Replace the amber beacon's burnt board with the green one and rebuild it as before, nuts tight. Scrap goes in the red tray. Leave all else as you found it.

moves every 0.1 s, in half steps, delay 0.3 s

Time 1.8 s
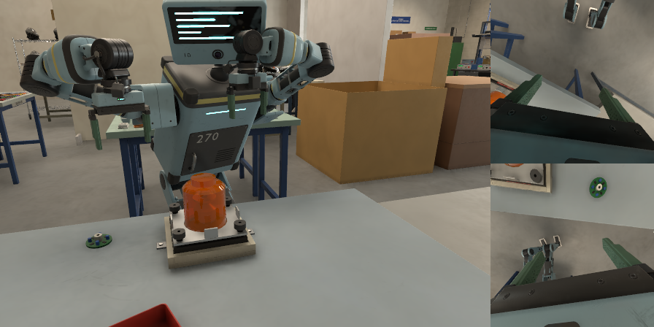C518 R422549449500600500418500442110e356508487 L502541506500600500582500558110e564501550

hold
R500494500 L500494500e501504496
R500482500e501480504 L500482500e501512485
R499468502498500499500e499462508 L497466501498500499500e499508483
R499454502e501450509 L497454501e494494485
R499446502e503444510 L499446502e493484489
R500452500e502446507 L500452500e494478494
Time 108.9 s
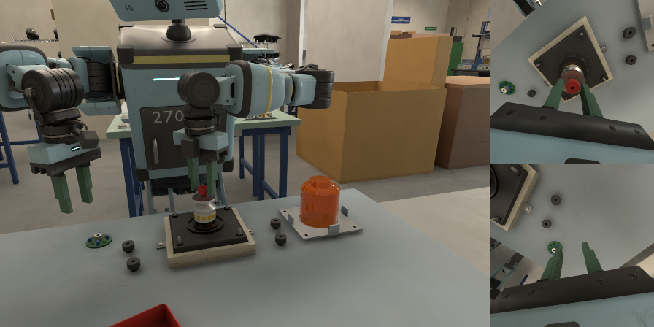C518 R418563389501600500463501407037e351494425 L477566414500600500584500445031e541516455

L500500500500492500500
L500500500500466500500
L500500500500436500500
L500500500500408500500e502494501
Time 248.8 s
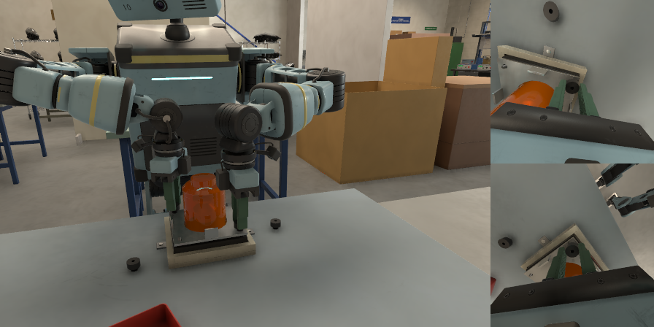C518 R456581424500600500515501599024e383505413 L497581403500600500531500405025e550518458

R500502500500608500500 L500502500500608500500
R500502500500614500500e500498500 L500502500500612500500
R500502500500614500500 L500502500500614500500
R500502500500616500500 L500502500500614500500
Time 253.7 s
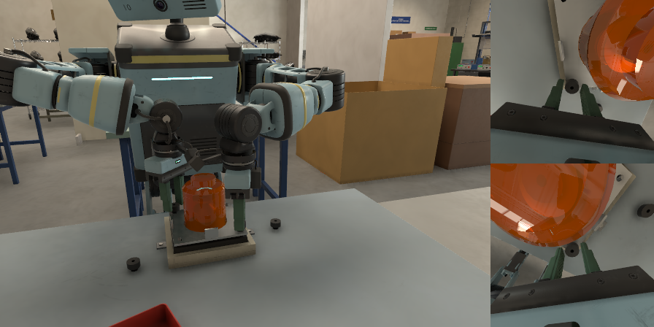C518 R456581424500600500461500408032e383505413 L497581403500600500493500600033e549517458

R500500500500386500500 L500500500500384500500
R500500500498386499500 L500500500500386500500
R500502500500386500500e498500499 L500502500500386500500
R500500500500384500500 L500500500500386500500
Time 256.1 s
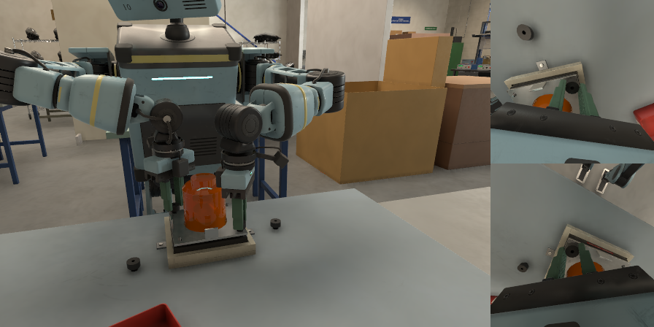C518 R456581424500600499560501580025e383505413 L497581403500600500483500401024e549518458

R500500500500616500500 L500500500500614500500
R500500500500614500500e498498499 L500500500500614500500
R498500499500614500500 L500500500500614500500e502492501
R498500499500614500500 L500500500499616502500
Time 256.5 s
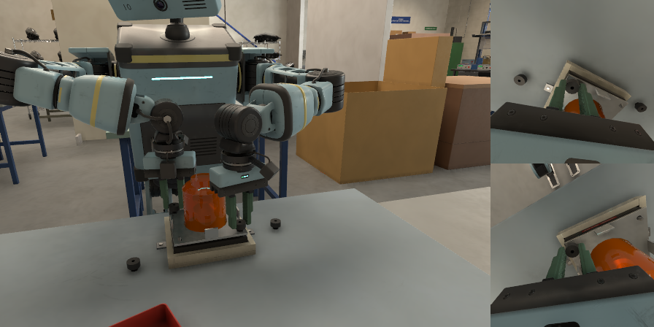C518 R456581424499600499600501507025e383505413 L497581403500600501414500449024e549518458

R498500499500614500500e496498501 L500500500499614502500
R498500499500616500500 L500500500499616502500
R498500499500616500500e500498500 L500500500499616502500
R498500499500614500500 L500500500500614500500
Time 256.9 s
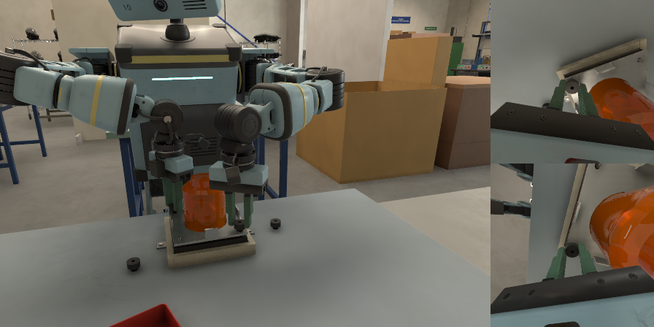C518 R456581424499600500563500422025e383505413 L497581403501600501409500541024e549517458

R498500499500614500500e500498500 L500500500500614500500
R498500499500614500500 L500500500500614500500
R498500499500614500500 L500500500500614500500
R498500499500616500500e502498501 L500500500500616500500
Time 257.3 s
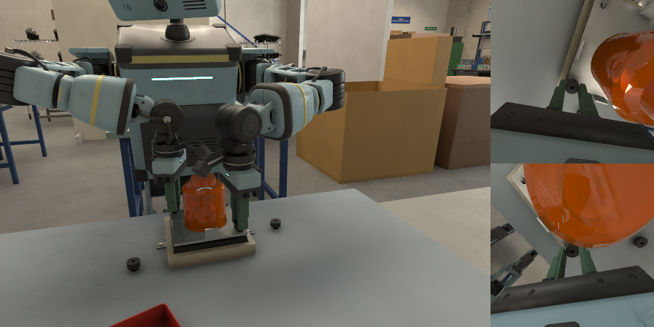C518 R456581424500600500483500402025e383505413 L497582403500600500471500596024e549517458

R498500499500614500500 L500500500500616500500
R499500502500614500500 L500500500500614500500
R499500502500614500500e502498501 L500500500500614500500
R499500502500614500500 L500500500500614500500
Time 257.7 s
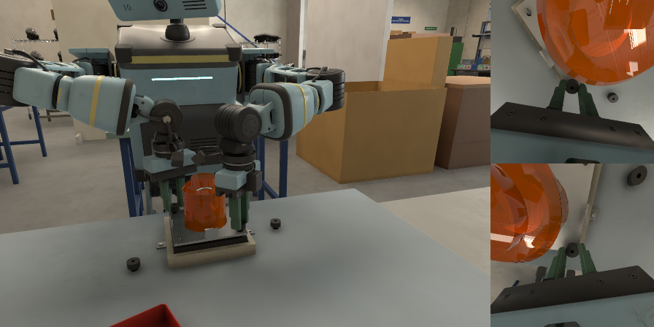C518 R456581424500600500414500448025e383505413 L497582403500600500553500585024e549517458

R500500500500614500500e502496501 L500500500500612500500
R500500500500602500500 L500500500500602500500
R500500500500584500500 L500500500500586500500
R500500500500552500500 L500500500500552500500
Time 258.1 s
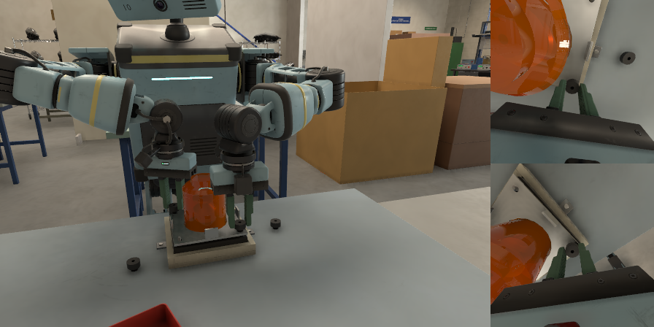C518 R456581424500600499405500531025e383505413 L497582403500600500599500516024e549517458

R500500500500520500500 L500500500500520500500
hold
hold
hold
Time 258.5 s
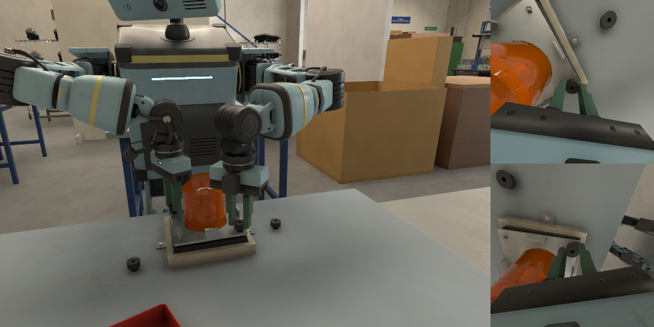C518 R456581424500600499439500579025e383505413 L497582403500600500590500457024e549517458

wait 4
R500500500500500500510 L500500500500500500510
R500500500500500500508 L500500500500500500509
hold
hold
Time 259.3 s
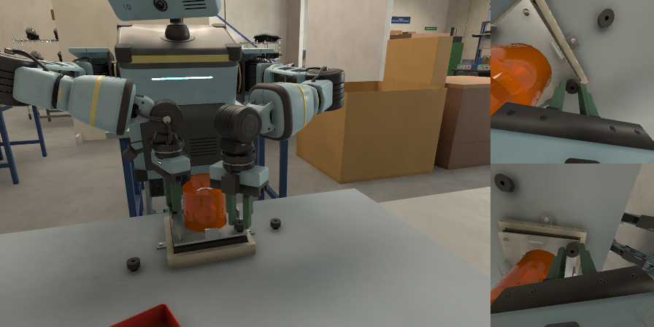C518 R456581424500600499441500581025e383505413 L497582403500600500589500455027e549517458

R500500500500488500500 L500500500500488500500
R500500500500460500500e502494501 L500500500500458500500e500494500
R500500500500430500500 L500500500500428500500
R500498500500404500500 L500500500500406500500
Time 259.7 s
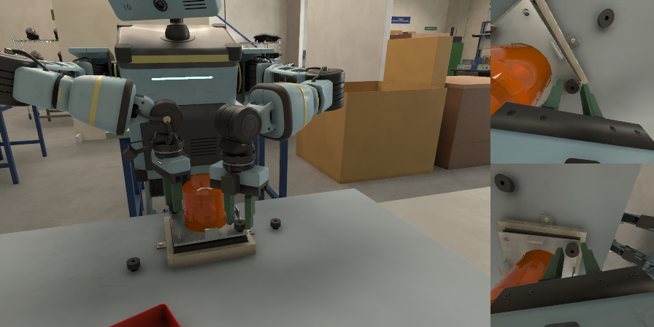C518 R456581424500600499440500580033e383505413 L497582403500600500590500456033e549517458

R500500500500390500500e500500500 L500502500500392500500
R500500500500386500500 L500500500500386500500
R500500500500386500500 L500500500500384500500
R500500500500386500500e502500501 L500500500500386500500
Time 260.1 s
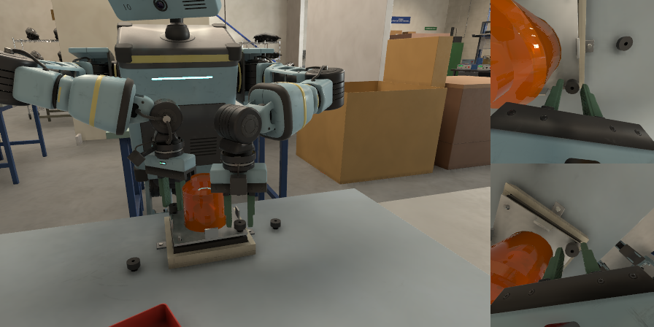C518 R456581424500600499406500535033e383505413 L497582403500600500599500511033e549516458

R500500500500384500500 L500500500500384500500
R500500500500386500500 L500500500500386500500e502496501
R500502500500386500500e500498500 L500502500500386500500
R500498500500386500500 L500498500500386500500
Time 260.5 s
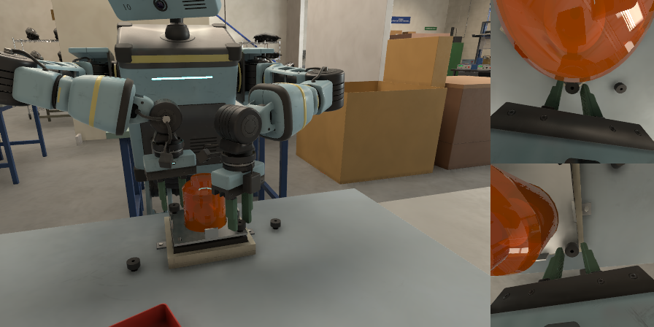C518 R456581424500600499412500452033e383505413 L497582403500600500557499582033e549517458

R500498500500386500500 L500498500500386500500
R500502500500386500500e504500499 L502502501500386500500
R500500500498386499500 L500500500500386500500
R500500500498386499500 L500498500500386500500
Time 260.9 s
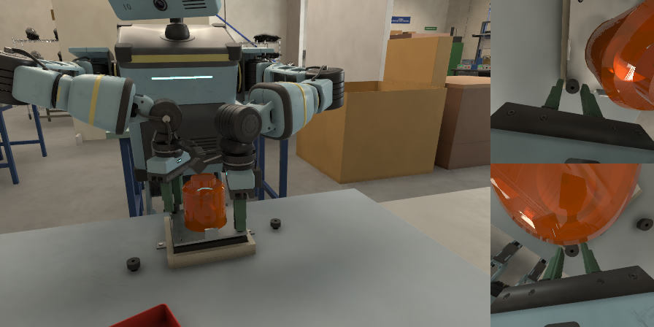C518 R456581424500600500478500402033e383505413 L497581403500600501475500597033e549516458

R500500500500386500500e502500501 L500498500500386500500
R500500500500386500500 L500502500500386500500
R500500500500384500500 L500502500500384500500
R500502500500386500500e500498500 L500502500501386498500e498496499
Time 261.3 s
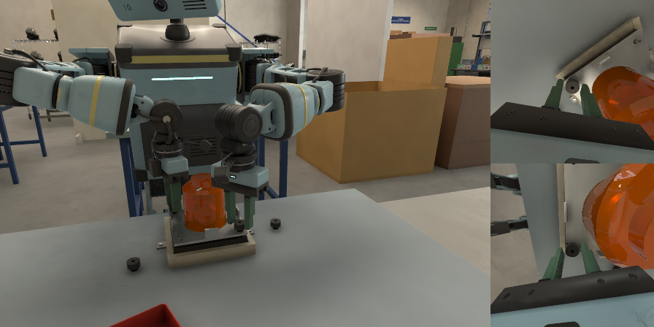C518 R456581424500600500559500419033e383505413 L497581403500600500411500545033e549518458

R501498498500384500500 L500498500501384498500
R500498500498384499500 L500498500500384500500
R499502502500386500500e500500500 L500502500500386500500
R500500500500386500500 L500500500500386500500
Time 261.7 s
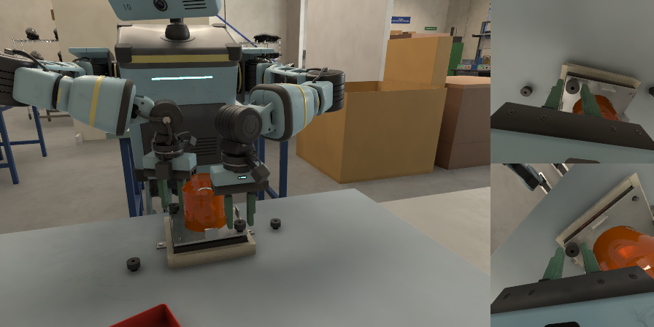C518 R456581424500600500600500491033e383505413 L497582403501600500407501463033e549518458

R501498498500384500500 L500500500500384500500
R500500500500390500500e500500500 L500502500500390500500
R500500500501406498500 L500500500500406500500
R500500500500426500467 L500498500500426500467
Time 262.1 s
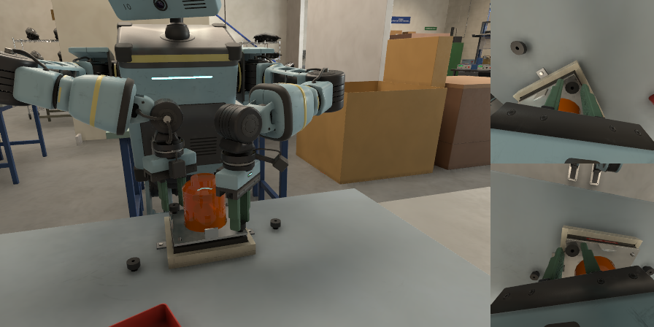C518 R456581424499600500571501570033e383505413 L497582403500600500468500405033e549518458

R500502500500462500500 L500500500500462500500
R502500501500488500500 L500500500500488500500
hold
R500500500500510500500 L500500500500510500500
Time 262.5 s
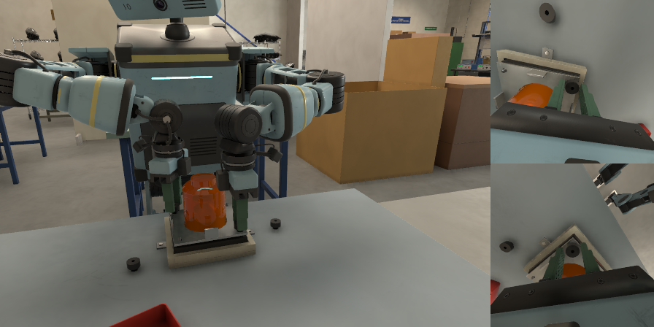C518 R456581424499600500517500599026e383505413 L497582403500600500530500405025e549519458

R500500500500538500500e500494500 L500500500500538500500
R500500500500568500500 L500500500500568500500
R500500500500592500500 L500500500500592500500e499492497
R500500500500608500500 L500500500500608500500
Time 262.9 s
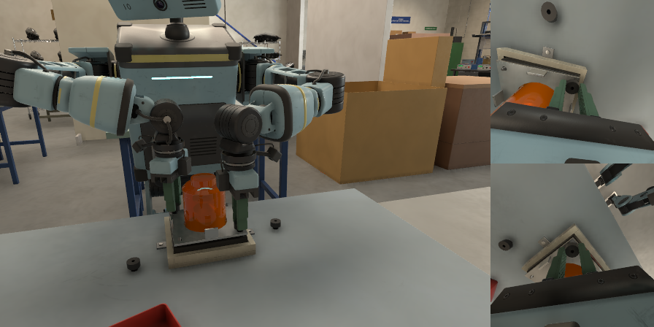C518 R456581424499600500521500598025e383506413 L497582403500600500525500403024e549519458

R501500498500614500500e500496500 L500500500500614500500
R501500498500614500500 L500500500500614500500
R501500498500614500500 L500500500500614500500
R501500498500616500500e500498500 L500500500500616500500
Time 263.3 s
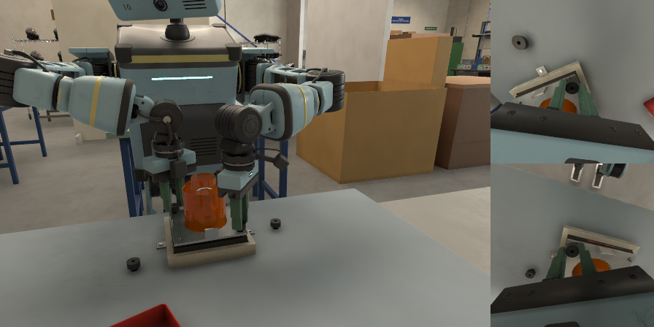C518 R456581424500600500580500560025e383506413 L497582403500600500456500410024e549518458

R501500498500616500500 L499500502500616500500
R501500498500614500500 L499500502500614500500
R498500499500614500500e502498501 L499500502500614500500
R498500499500614500500 L500500500500614500500
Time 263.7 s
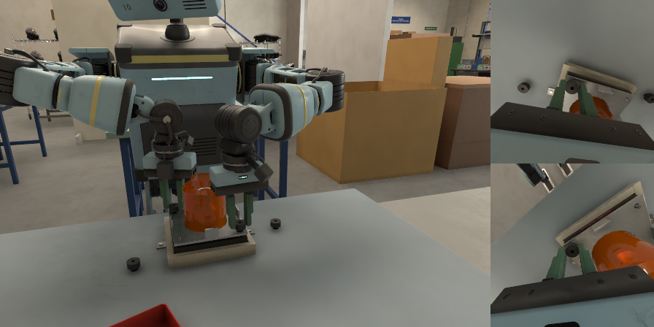C518 R456581424500600500598500480025e383505413 L497582403500600500403500474024e549518458

R498500499500614500500 L502500501500614500500
R498500499500616500500e502498501 L502500501500616500500
R498500499500616500500 L502500501500614500500
R498500499502616501500 L502500501500616500500
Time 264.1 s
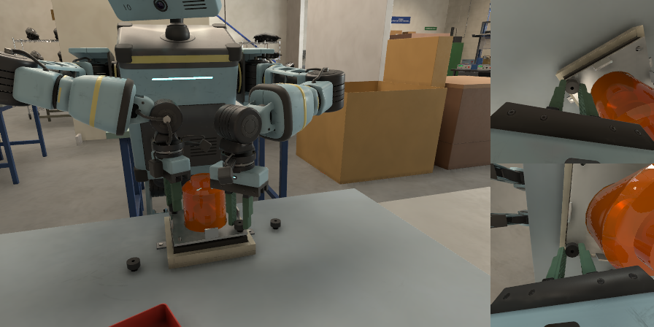C518 R456582424500600500549500413025e383505413 L497582403500600500417500555024e549518458

R498500499502614501500e502498501 L502500501500614500500e500492500
R498500499502616501500 L502500501500616500500
R498500499502616501500 L502500501500616500500
R500500500502616501500e500498500 L500500500500614500500
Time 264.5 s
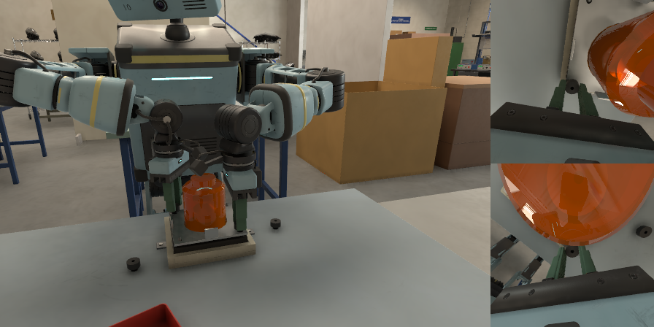C518 R456582424500600499467499406025e383505413 L497582403500600500487500599024e549518458

R500500500500616500500 L499500502500616500500
R500500500500618500500 L499500502500618500500
R499500502500612500500e500498500 L499500502500614500500
R499500497500596500500 L499500502501600498500
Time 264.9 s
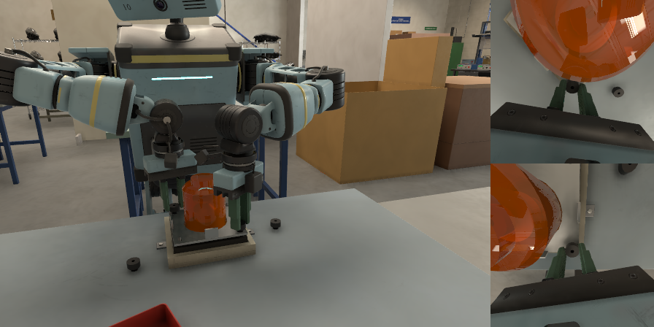C518 R456582424500600500407500463024e383505413 L497582403500600500565500576023e549517458

R499500497499576502500 L501500503501578498500
R498500499500544500500 L502500501500544500500
R499500502500516500500
hold
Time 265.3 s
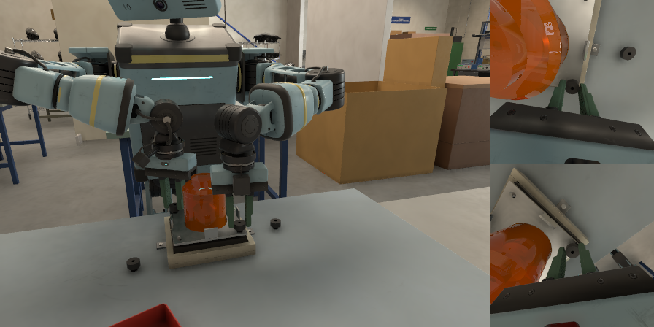C518 R456582424500600500406500535025e383505413 L497582403500600500599500511026e549517458

hold
R500500500500522500500 L502500501500520500500
R500500500500540500500 L502500501500540500500
R500500500500548500500e502494501 L502500501501548498500
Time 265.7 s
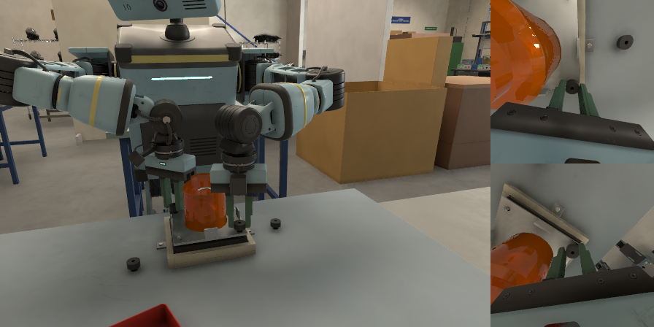C518 R456582424500600500411500546025e383505413 L497582403500600500600500499025e549517458

R500500500500546500500 L502500501501544498500
R500500500500528500500 L500500500500526500500
R502500501500510500500 L500500500500512500500
hold
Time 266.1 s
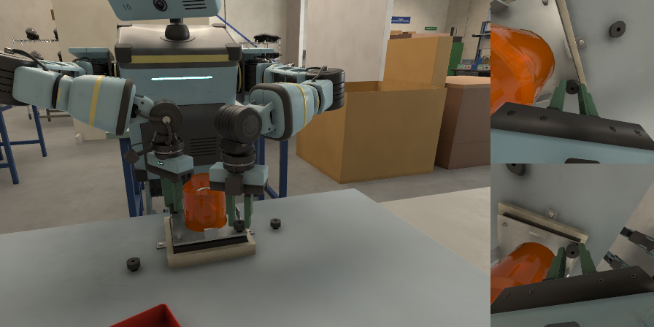C518 R456582424500600500427500568024e383505413 L497582403500600500596500473024e549517458

hold
R503500499500500500513 L500500500500504500513
hold
hold
